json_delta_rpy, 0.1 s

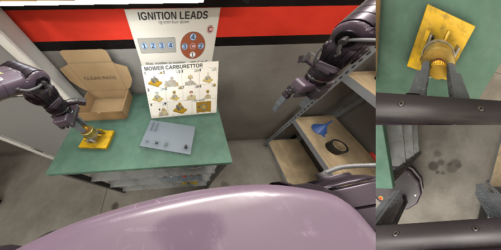R 390 -473 267, 0 0 -100, 0 -100 0, 110. L 548 420 129, 0 0 -100, -100 -8 0, 25. Base. Camera 126 -13 631, 56 -11 -82, -18 -98 0

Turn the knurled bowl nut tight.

{"left": {"grip": 0.36}}
